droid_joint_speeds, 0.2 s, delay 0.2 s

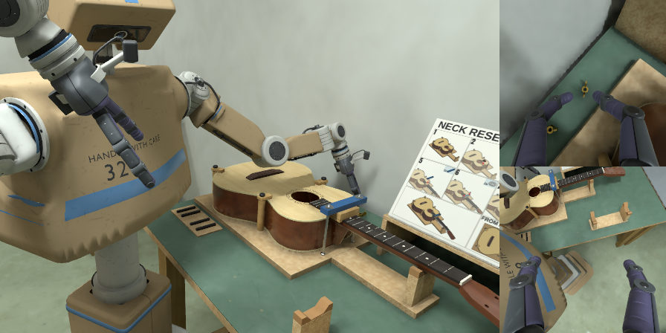R joints 128 49 -45 144 -81 46 -102, 231 -163 433, 32 46 -83, 69 -71 -13, 126, tips 0 -74 146, 0 74 147. L joints 45 25 52 58 15 -82 29, 459 677 81, 46 10 -88, 21 -98 0, 30, tips 0 24 146, 0 -23 147. Torso joints 603. Base. Camera 579 -573 612, -37 86 -35, 91 41 4

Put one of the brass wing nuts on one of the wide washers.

[0.00, 0.00, 0.00, 0.00, 0.00, 0.00, 0.00, 0.00, 0.000, 0.000, 0.000, 0.000, 0.000, 0.000, -0.03, -0.03, 0.16, -0.27, -0.07, 0.33, -0.01, 0.82, 0.000, 0.003, 0.000, 0.000, -0.009, 0.000, 0.000, 0.000, 0.000, 0.00]
